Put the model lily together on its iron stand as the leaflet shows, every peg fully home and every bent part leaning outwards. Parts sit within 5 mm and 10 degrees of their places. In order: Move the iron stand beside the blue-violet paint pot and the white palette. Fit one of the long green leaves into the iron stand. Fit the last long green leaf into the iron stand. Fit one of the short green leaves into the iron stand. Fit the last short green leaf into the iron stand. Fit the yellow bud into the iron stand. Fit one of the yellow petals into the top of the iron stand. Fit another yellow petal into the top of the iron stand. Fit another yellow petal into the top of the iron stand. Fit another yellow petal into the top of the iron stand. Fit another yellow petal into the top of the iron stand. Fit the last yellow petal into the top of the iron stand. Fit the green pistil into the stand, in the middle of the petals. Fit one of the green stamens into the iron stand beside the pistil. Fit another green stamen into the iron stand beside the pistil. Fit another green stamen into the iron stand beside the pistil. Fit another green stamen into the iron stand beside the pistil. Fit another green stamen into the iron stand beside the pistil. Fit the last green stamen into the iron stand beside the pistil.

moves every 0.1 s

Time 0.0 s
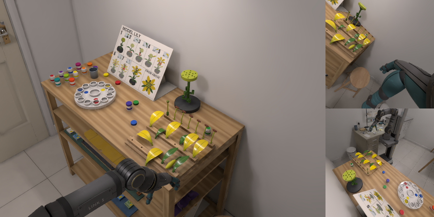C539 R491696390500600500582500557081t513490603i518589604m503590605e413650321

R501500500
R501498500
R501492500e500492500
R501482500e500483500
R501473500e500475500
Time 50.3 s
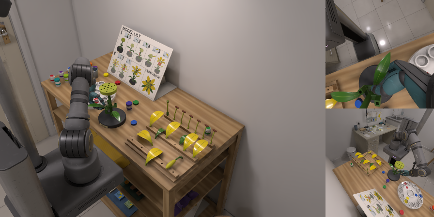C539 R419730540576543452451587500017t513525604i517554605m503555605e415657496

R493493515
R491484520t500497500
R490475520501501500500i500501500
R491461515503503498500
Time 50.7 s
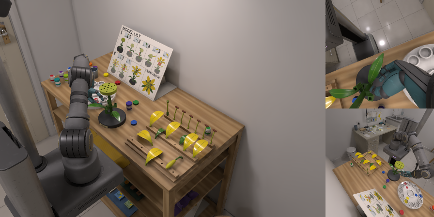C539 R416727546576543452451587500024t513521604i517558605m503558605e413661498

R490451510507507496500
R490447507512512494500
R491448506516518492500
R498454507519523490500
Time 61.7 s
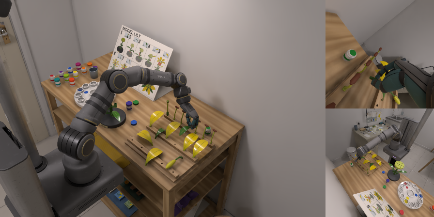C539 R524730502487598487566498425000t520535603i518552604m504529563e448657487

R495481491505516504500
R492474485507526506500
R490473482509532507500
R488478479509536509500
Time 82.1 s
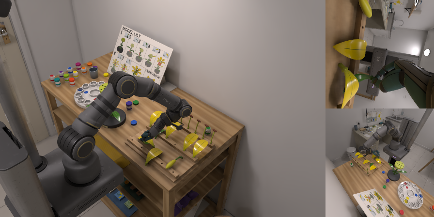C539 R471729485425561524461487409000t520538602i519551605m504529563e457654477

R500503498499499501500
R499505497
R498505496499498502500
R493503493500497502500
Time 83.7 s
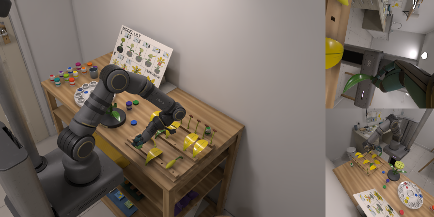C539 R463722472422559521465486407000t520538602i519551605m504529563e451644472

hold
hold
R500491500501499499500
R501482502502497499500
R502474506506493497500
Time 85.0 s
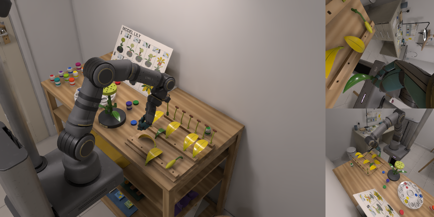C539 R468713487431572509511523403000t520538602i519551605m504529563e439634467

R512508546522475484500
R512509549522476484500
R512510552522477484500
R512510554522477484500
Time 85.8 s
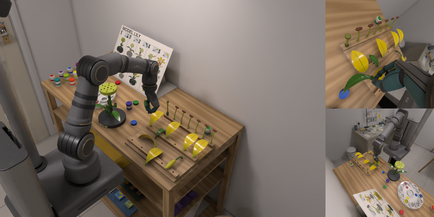C539 R475719520453587516566547441000t520538602i519551605m504529563e434634469

R505506560524480484500
R503505561524480484500
R501504561524480485500
R499502562524480485500
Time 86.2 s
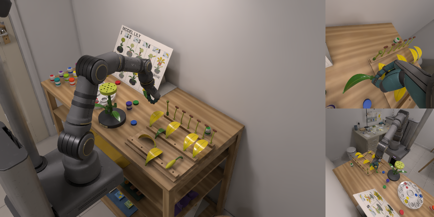C539 R477721539463588529584545469000t520538602i519551605m504529563e433635472

R497501562525480485500
R495500560525480485500
R493500558525480485500
R490500556525479485500
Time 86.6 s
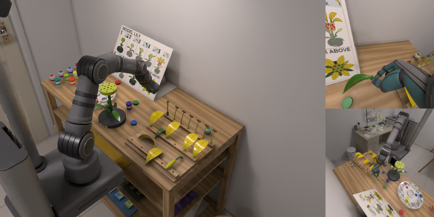C539 R476721559469585543594535499000t520538602i519551605m504529563e432637475

R488500554524479485500
R487501550524478485500
R485503547524477485500
R483505541523476485500
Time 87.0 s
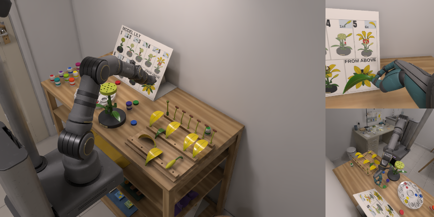C539 R472721576471577556595515529000t520538602i519551605m504529563e433641480

R482508536522475484500
R481512530520473484500
R480516524518472484500
R479522516515471484500e521527513
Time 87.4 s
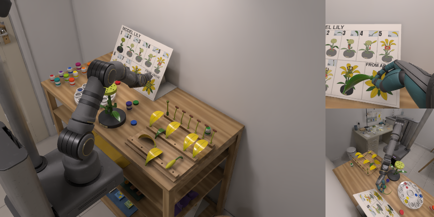C539 R466724587467570563583490555000t520538602i519551605m504529563e439647484

R478527509513470485500e519529513
R477533503510471486500e518530513
R477537498507472488500e517531512
R479538495505476490500
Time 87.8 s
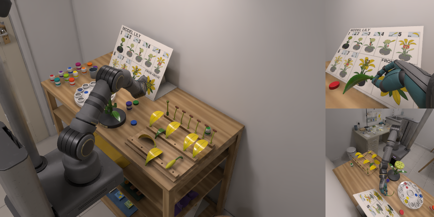C539 R459733589459569559559471575000t520538602i519551605m504529563e444656488

R483535494503480492500
R489525495502487495500
R495514496
R498506498
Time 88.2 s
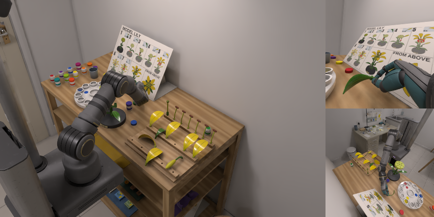C539 R454742588454571554543465583000t520538602i519551605m504529563e447663490

hold
R500500499500499500500
hold
hold
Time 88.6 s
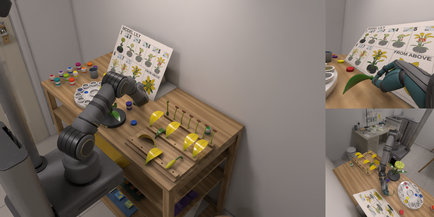C539 R454742588453571553542465584000t520538602i519551605m504529563e447663490

hold
R501504500
R501508500
R501511500
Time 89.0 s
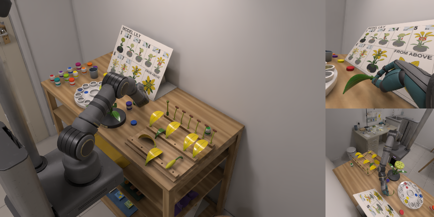C539 R454744588453571553542465584000t520538602i519551605m504529563e447664491

R500512500
R500510500500501500500
R500509500
hold
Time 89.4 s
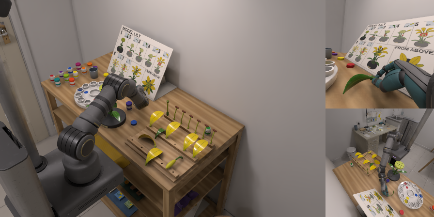C539 R454747588454571553542465584000t520538602i519551605m504529563e448667492

hold
hold
hold
Rt500491502i500503500
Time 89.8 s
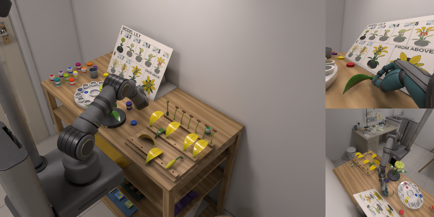C539 R454748588454571553543465583000t520538602i519551605m504529563e448667492

Rt502494501
Rt503494501i499503500
Rt500493501i500503500
Rt497492501i500502500
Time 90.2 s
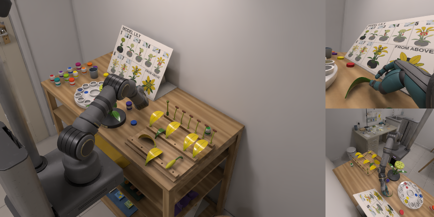C539 R454748588454571553543465583000t522529604i518555605m504529563e448667492

Rt496495501i500501500
hold
Ri499499501
hold
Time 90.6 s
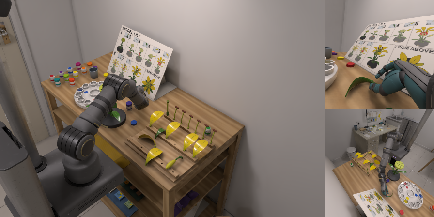C539 R454748588454571553543465583004t519525604i518555605m504529563e448667492

hold
hold
R504492495
R507483492
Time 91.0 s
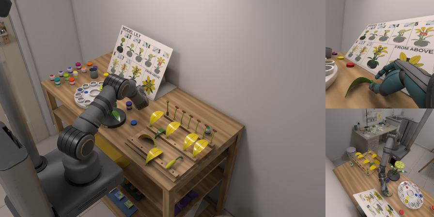C539 R454747588454571553543465583004t519525604i517554606m504529563e448667492

R509472489
R511464489500501500500
R514455490498505500500
R518450491495510500500
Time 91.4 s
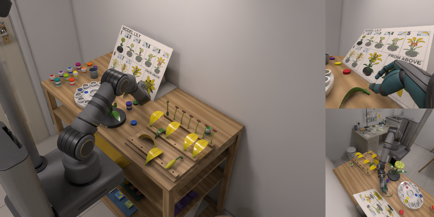C539 R458736584455571554545466582004t519525604i517554606m504529563e448659488

R524449492491517499500
R529452490487524498500
R533459488484529497500
R533465485482532496500
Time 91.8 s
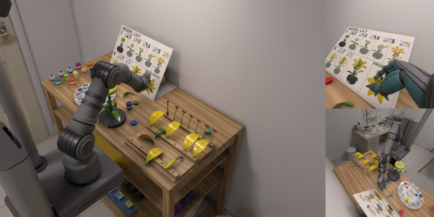C539 R467722581470579553564475573004t518525604i517554606m504529563e442646481

R531470483481533496500
R526473483481533497500
R517477486482534498500
R508483489484534499500
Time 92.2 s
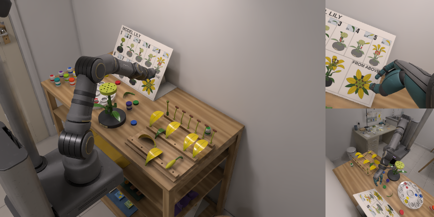C539 R476715576490590543585486550004t518525604i517554606m504529563e429639480

R500492492485535501500e459509517
R494501492485535503500
R492511489485536504500
R490517485485536506500
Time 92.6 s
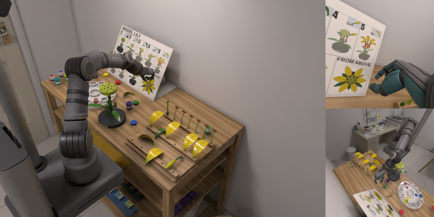C539 R475715573500595530599495517004t518525604i517554606m504529563e418643485

R487522482485536506500
R485525480485536507500
R483529480486535507500
R482532480487533507500
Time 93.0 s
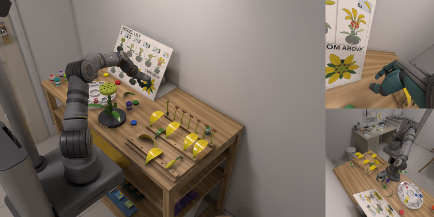C539 R470723566501599515598502478004t518525604i517554606m504529563e416651492

R483536482489529507500
R484536485491525506500
R489527490494517504500
R494516494
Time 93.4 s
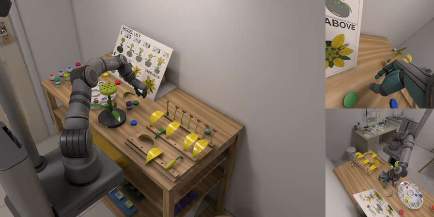C539 R465734562498600507589505454004t518525604i517554606m504529563e417661498

R499506497498504501500
hold
R501500499
hold
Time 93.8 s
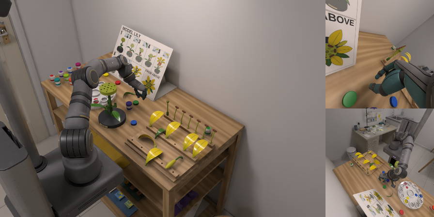C539 R465735562497600505588505452004t518525604i517554606m504529563e417662499

B500501500
B500509500
B500523500
B500539501
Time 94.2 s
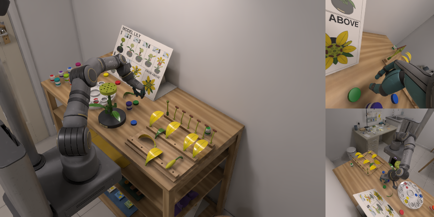C539 R461734565497600506588505452004t518525604i517554606m504529563e414662501

B500550501
B500555501
B500553500
B500546500
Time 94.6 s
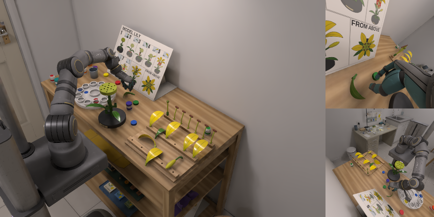C539 R445735582498600505588505452004t518525604i517554606m504529563e399662517

B500533501
B500516501
hold
hold
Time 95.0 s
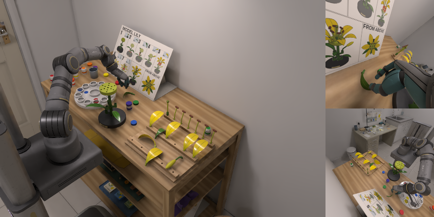C539 R441734586497600505588505453004t518525604i517554606m504529563e393662523

hold
hold
hold
hold
Rt494499500m501500503
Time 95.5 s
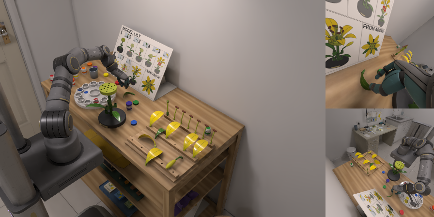C539 R440735586497600505588505453004t518525604i517554606m504529564e393662523

Rm501501504
Rm500501504
Rm500501504
Rm500501504
